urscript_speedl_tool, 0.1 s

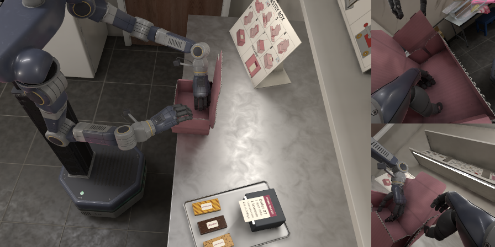R 5 967 677, 65 66 38, 58 -75 32, 50, tips 14 14 124, 21 79 126, 4 79 125, -12 80 121, -27 82 109. L 76 1112 861, 1 100 1, -6 -1 100, 50, tips 15 -14 125, 21 -78 125, 4 -80 125, -12 -80 121, -28 -82 109. Base. Camera 1130, 2 83 56, 100 -2 0

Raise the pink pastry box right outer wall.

speedl(in_tool([0.139, 0.067, 0.084, 0.23, -0.06, 0.06]), a=5) # right
rq_move(126) # right
set_thumb([0.000, 0.000, 0.000]) # right
set_index([0.000, 0.000, 0.000]) # right
set_middle([0.000, 0.000, 0.000]) # right
set_ring([0.000, 0.000, 0.000]) # right
set_little([0.000, 0.000, 0.000]) # right
speedl(in_tool([0.000, 0.000, 0.000, 0.00, 0.00, 0.00]), a=5) # left
rq_move(126) # left
set_thumb([0.000, 0.000, 0.000]) # left
set_index([0.000, 0.000, 0.000]) # left
set_middle([0.000, 0.000, 0.000]) # left
set_ring([0.000, 0.000, 0.000]) # left
set_little([0.000, 0.000, 0.000]) # left
set_base([0.000, 0.000, 0.00])
